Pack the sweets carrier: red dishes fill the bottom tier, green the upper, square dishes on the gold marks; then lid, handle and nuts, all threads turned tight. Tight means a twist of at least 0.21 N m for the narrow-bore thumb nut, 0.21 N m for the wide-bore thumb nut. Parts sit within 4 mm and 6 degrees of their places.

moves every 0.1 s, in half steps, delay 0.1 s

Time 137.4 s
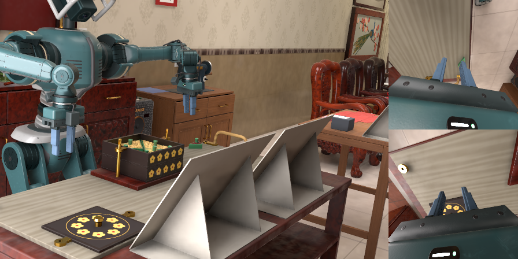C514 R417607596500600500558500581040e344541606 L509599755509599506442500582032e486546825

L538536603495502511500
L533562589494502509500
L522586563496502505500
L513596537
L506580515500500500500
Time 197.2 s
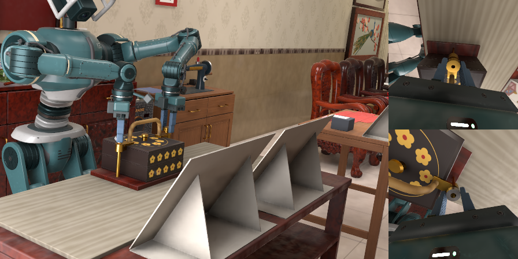C514 R451607648500600500509500400029e388546609 L488607700500600500574500432029e500529770

R500500500500526500500 L500500500500526500500
R500500500500570500500 L500500500500572500500
R500500500500602500500 L500500500500604500500
R500500500500610500500 L500500500500612500500e502510503
R500500500500612500500e501492502 L500500500498614501500
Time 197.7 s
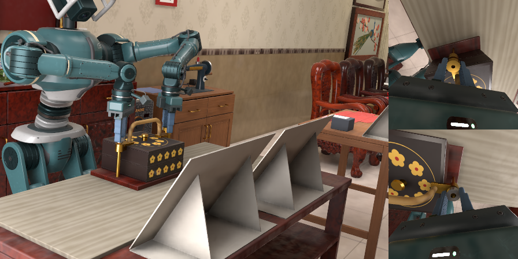C514 R451607648500600500466500406029e388546608 L488607700500600500537500407028e501531771

R500500500500614500500 L500500500498616501500
R500500500500614500500 L500500500498614501500e503510500
R500500500500614500500 L500500500500614500500
R500500500500614500500 L500500500500616500500
R500500500500614500500 L500500500498614501500e502510503
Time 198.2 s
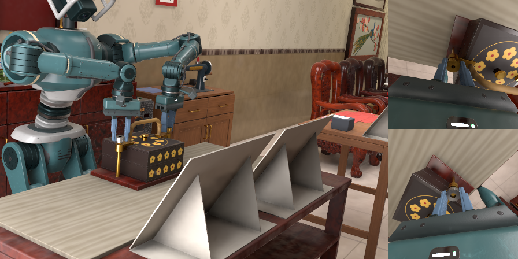C514 R451607648500600500400500493029e388544609 L488607700500600500429500429028e502535771

R500500500500614500500 L500500500498614501500
R500500500500614500500e501492502 L501500502498616501500
R500500500500614500500 L501500502500614500500e501506502
R500500500500614500500 L501500502500614500500
R500500500500614500500 L501500502500616500500
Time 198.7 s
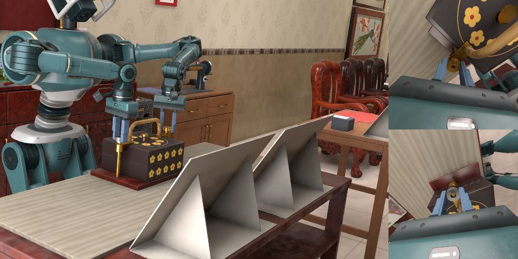C514 R451607648500600500445500584029e388543609 L488607700500600500404500528028e502537772

R500500500500612500500 L501500502500614500500e501506502
R500500500500614500500 L501500502498614501500
R500500500500614500500 L503500500498614501500
R500500500500614500500e500492500 L503500500500614500500e500504500
R500500500500614500500 L503500500499616498500
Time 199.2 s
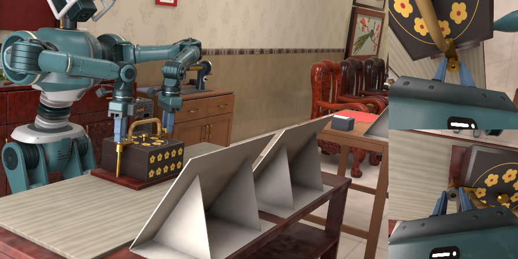C514 R451607648500600500535500594029e388543609 L488607700500600500467500594028e503540772

R500500500500616500500 L503500500499616498500
R500500500500614500500 L502500499500614500500e501502502
R500500500500614500500 L502500499500616500500
R500500500500614500500 L502500499498614501500
R500500500500614500500e501490502 L502500499498614501500e501504504
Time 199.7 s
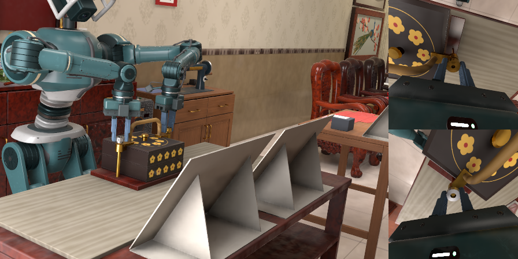C514 R451608648500600500599500515029e388542609 L488608700500600501567499575028e503541772

R500500500500612500500 L502500499497614500500
R500500500500588500500 L502498499497590500500
R500500500500542500500 L502498499500544500500
R500500500500512500500
hold
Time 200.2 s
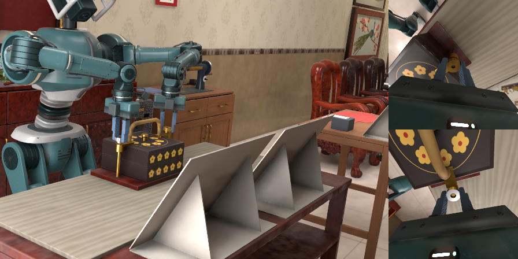C514 R451608648500600500579500438029e388540609 L488608700500600500600500501028e503542773

hold
R500500500500500500510 L502498499500498500510
R500500500500500500508 L502498499500498500508
hold
L498500501500500500500
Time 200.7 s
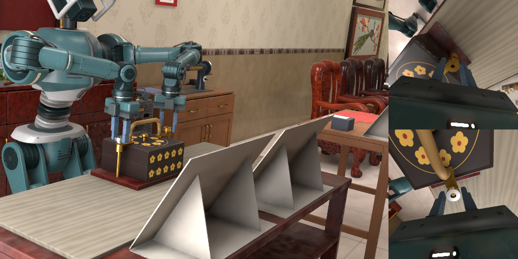C514 R451608648500600500578500437037e388540609 L489607700500600500600500501036e503542772

R500500500500474500500 L498502501500476500500
R500500500500430500500 L500500500500430500500e500492503
R500500500500398500500 L500500500500396500500
R500500500500388500500e500502500 L499500498500388500500
R500500500500386500500 L500502500500386500500e499492498
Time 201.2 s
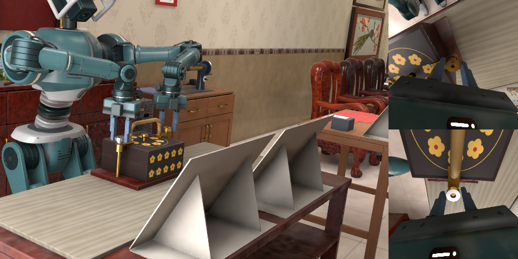C514 R451608648500600500597500477037e388541609 L489607700500600500590500544036e503541773

R500500500500386500500 L500500500502386499500
R500500500500386500500 L500498500502388499500
R500500500500386500500 L500500500500386500500e498492497
R500500500500386500500 L500500500500386500500
R500500500500386500500e496500498 L500500500500388500500
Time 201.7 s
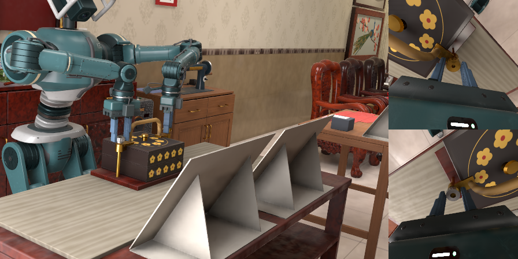C514 R451608648500600500560500580037e388543609 L489607700500600500496500600036e503539772

R500500500502384499500 L500500500500386500500
R500500500500386500500 L500500500500386500500e498490497
R500500500500386500500 L500500500501384502500
R500500500500386500500 L500500500503386500500
R502500499500386500500e499500498 L500500500502386499500e498490497
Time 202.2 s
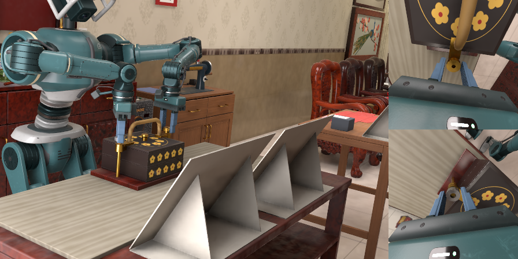C514 R451608648500600500469500595037e388543609 L489607700500600500416500555036e503538772

R500500500500388500500 L500500500500386500500
R500500500500386500500 L498500501500386500500
R500500500500386500500 L500502503500386500500e497488500
R500500500500386500500 L500500500502386499500
R500500500500388500500e500500500 L499498498500388500500
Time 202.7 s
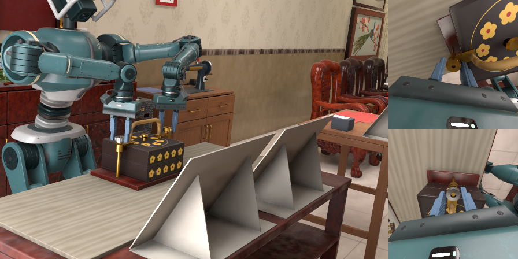C514 R451608648500600500402500519037e388545609 L489608700500600500412500453036e502535772

R500500500500386500500 L500500500500386500500
R500500500500386500500 L501500502500386500500e497488500
R500500500500384500500 L500500500500384500500
R500500500500386500500 L499500498500386500500
R500500500500386500500e500500500 L500500500501386502500e495486493
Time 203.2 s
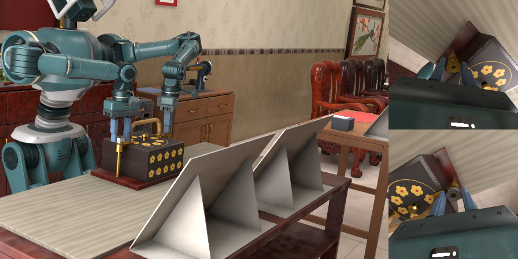C514 R451608648500600500434500425037e388545609 L489607700500600500496500400036e501533771

R500500500500386500500 L500500500501384502500
R500500500500410500489 L500500500502410499489
R500500500500456500500 L500500500502456499500
R500500500500488500500
R500500500
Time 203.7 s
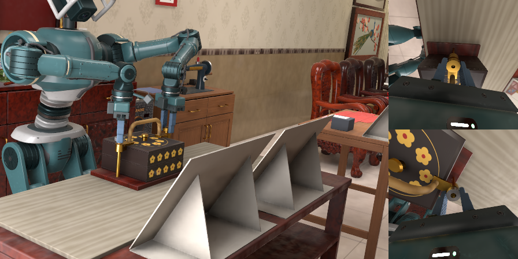C514 R451608648500600500511500401029e388546608 L488607700500600500571500430029e501530770

R500500500500526500500 L500500500498526501500
R500500500500570500500 L500500500498570501500
R500500500500602500500e501492502 L500500500500602500500e502508503
R500500500500612500500 L500500500500612500500
R500500500500614500500 L500500500498614501500e502508503
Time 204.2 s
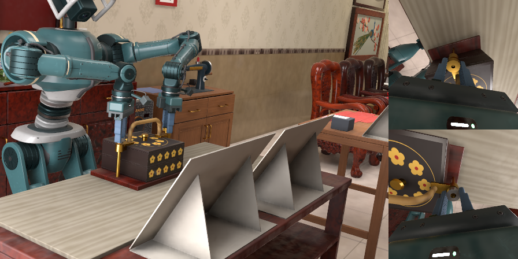C514 R451608648500600500468500405029e388546609 L488607700500600500535500406028e501532771

R500500500500614500500 L500500500498614501500
R500500500500614500500 L500500500498616501500
R500500500500612500500 L500500500498614501500e502510503
R500500500500614500500 L500500500498614501500
R500500500500616500500e501490502 L500500500500614500500
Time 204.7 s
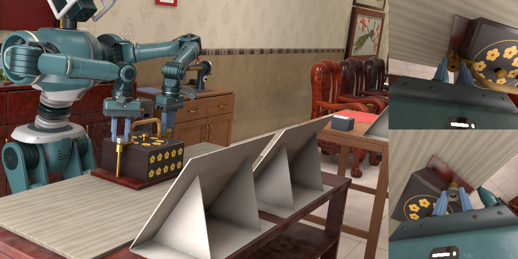C514 R451608648500600500400500491029e388545609 L488608700500600500428500431028e502535771

R500500500500614500500 L500500500498614501500
R500500500500614500500 L500500500498614501500e502508503
R500500500500614500500 L501500502498614501500
R500500500500614500500 L501500502500614500500e501504502
R500500500500612500500 L501500502500612500500
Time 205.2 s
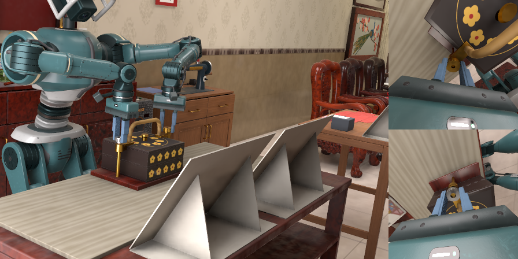C514 R451608648500600500436500577029e388543609 L488608700500600500402500519028e503537772

R500500500500614500500 L501500502500614500500e501504502
R500500500500614500500 L500500500498612501500
R500500500500614500500 L500500500498612501500
R500500500500614500500 L502500499500614500500e501504502
R500500500500614500500 L502500499499616498500
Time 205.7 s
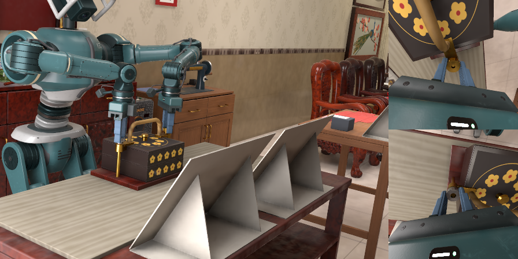C514 R451608648500600500535500594029e388543609 L488608700500600500467500595028e503540772

R500500500500614500500e501492502 L502500499497616500500
R500500500500614500500 L502500499498614501500
R500500500500614500500 L502500499500614500500e501504502
R500500500500616500500 L502500499500614500500
R500500500500614500500 L502500499498614501500e501500504
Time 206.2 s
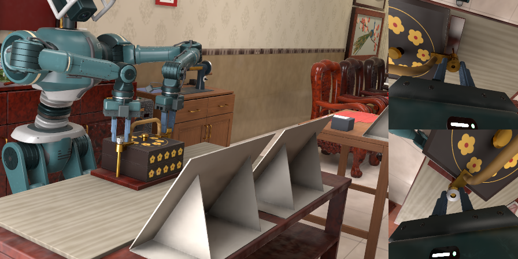C514 R451608648500600500599500516029e388542609 L488608700500600501567500574028e503541772

R500500500500614500500 L502500499498616501500
R500500500500590500500e502488503 L502500499497590500500
R500500500500546500500 L502500499497544500500
hold
hold
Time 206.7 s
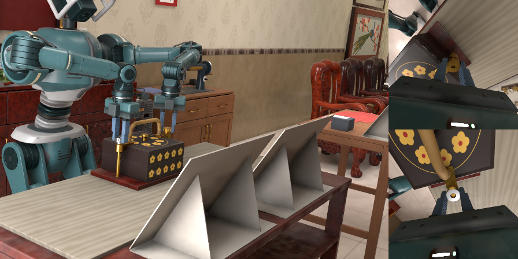C514 R451608648500600500579500438029e388540609 L488608700500600500600500502028e503542773

R500500500500500500510 L502500499500500500510
R500500500500500500507 L502500499500500500507
L500500500
hold
R500500500500492500500 L498500501500492500500
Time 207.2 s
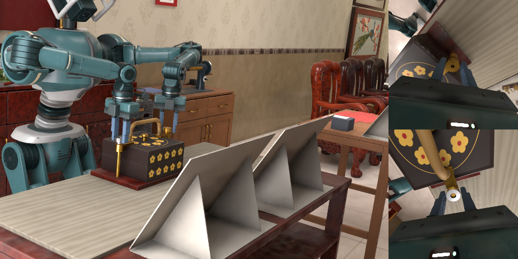C514 R451608648500600500578500438036e388540609 L489608700500600500600500501035e503542773

R500500500500452500500 L500500500500452500500
R500500500500410500500 L500500500500410500500e499492498
R500500500500390500500 L500500500502390499500
R500500500500388500500 L499500498502388499500
R500500500500386500500 L500500500500386500500e499494498
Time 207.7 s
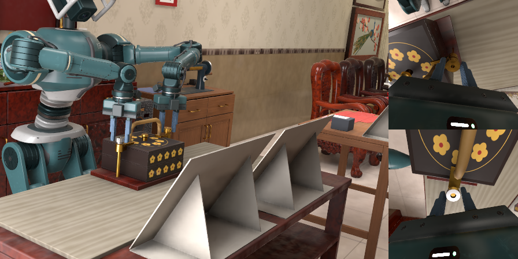C514 R451608648500600500599500488036e388541609 L489608700500600500585500553035e503541772

R502500499500386500500 L500500500500384500500
R500500500500386500500 L498500501500386500500e498490497
R500500500500386500500e500500500 L500500500500386500500
R500500500500386500500 L500500500500388500500
R500500500500388500500 L500500500500388500500
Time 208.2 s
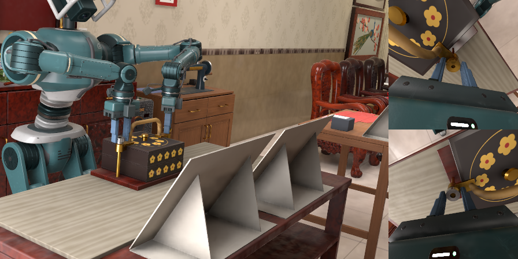C514 R451608648500600500559500581036e388543609 L488608700500600500495500600035e503539772

R500500500500388500500 L500500500501386502500e499492498
R500500500502386499500 L500500500501386502500
R500500500502386499500e497498500 L500500500502386499500
R500500500500388500500 L500500500502388499500e498490497
R500498500499386498500 L500500500500386500500
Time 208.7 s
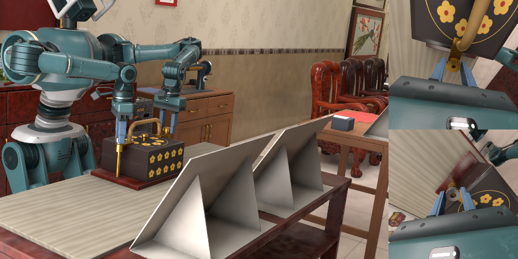C514 R451608648500600500459500591036e388544609 L489608700500600500411500545035e503538772

R500500500500386500500 L500500500500386500500
R500500500500386500500 L501500502500386500500e497488500
R500500500500386500500 L500500500500386500500
R500500500500386500500 L498500501501386502500
R500500500500388500500e500500500 L498500501501388502500e498490497
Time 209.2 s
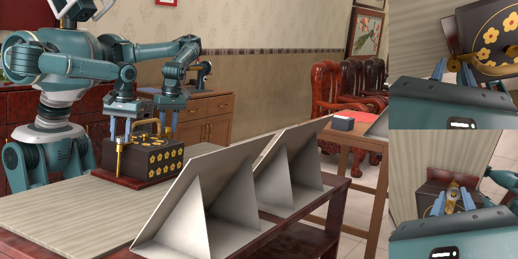C514 R451608648500600500400500509036e388545609 L489608700500600500417500444035e502535772

R500500500500386500500 L502500499502386499500
R500500500500386500500 L500500500502388499500
R500500500500386500500 L500500500500386500500e496488498
R500500500500384500500 L500500500500384500500
R500500500500386500500e500498500 L500498500500386500500
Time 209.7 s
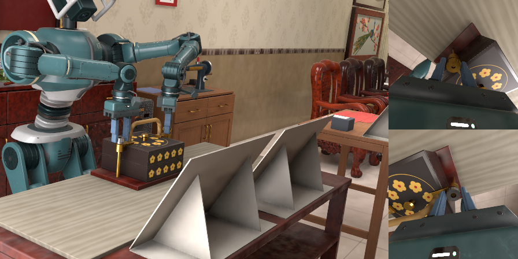C514 R451608648500600500443500418036e388546609 L489608700500600500507500400035e501533771

R500500500500394500489 L500500500502394499489
R500500500500432500500 L500500500500432500500
L500500500500474500500
hold
R500502500500508500500 L500500500500508500500
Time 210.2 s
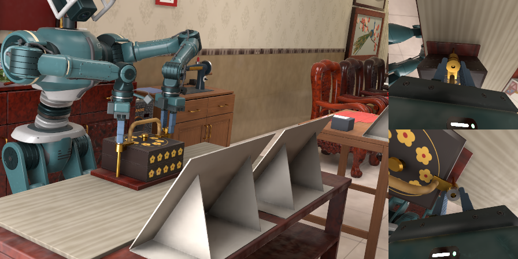C514 R451608648500600500512500401029e388546609 L488608700500600500572500430029e501531771

R500502500500546500500 L500500500500548500500
R500502500500590500500 L500500500500590500500e501506502
R500502500500610500500 L500500500500608500500
R500502500500614500500e501490502 L500500500498614501500
R500502500500616500500 L500500500498616501500e503510505
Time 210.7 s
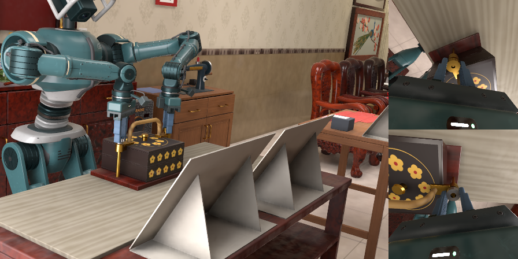C514 R451608648500600500459500409029e388546609 L488608700500600500525500403028e501532771

R500502500500616500500 L500500500498616501500
R500502500500616500500 L500500500500614500500
R500502500500614500500 L500500500500614500500e502508503
R500502500500614500500 L500500500500616500500
R500502500500616500500 L500500500498616501500e501506502
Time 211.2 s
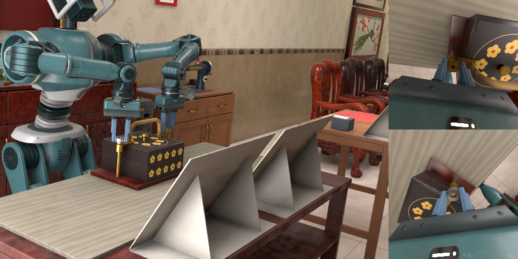C514 R451608648500600500400500501029e388544609 L488608700500600500421500438028e502536771

R500502500500616500500 L500500500498616501500
R500502500500616500500 L500500500498616501500
R501502502500614500500 L501500502500614500500e501508502
R501502502500612500500 L501500502500612500500
R500502500502614499500e500492500 L500500500500614500500e500504500
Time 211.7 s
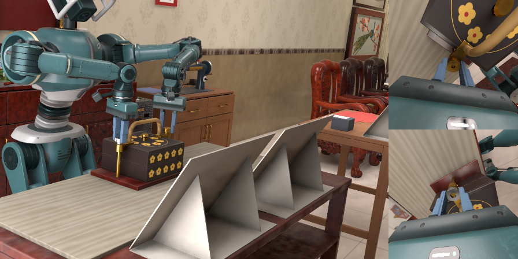C514 R451608648500600500453500588029e388544609 L488608700500600500408500539028e503538772

R500502500502614499500 L500500500500614500500
R500502500500614500500 L500500500498614501500
R500502500500616500500 L500500500498616501500e501506502
R500502500500614500500 L503500500500614500500
R500502500500614500500 L502500499500616500500
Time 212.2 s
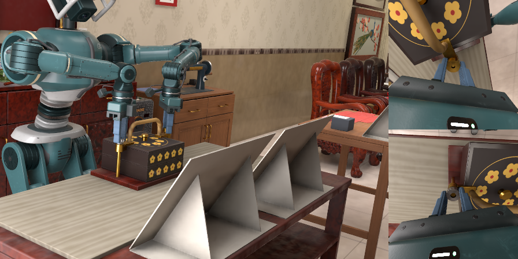C514 R451608648500600500544500590029e388543609 L488608700500600500478500597028e503540772

R500502500500614500500 L502500499500614500500e501506502
R500502500500616500500e501492502 L502500499498614501500
R500502500500616500500 L502500499498614501500
R500502500501614502500 L502500499498614501500e501502504
R500502500500612500500 L502500499497614500500
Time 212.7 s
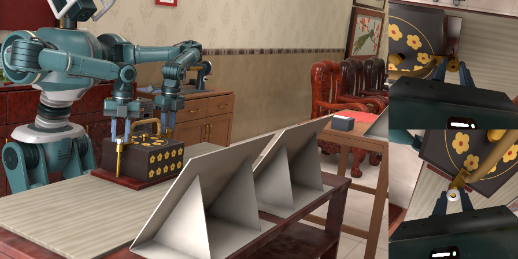C514 R451608648500600500600500495029e388541609 L488608700500600501581500559028e503542772

R500500500500606500500 L502500499497608500500
R500500500500568500500 L502500499498568501500
L502500499500524500500
L502500499500504500500
R500500500500500500500
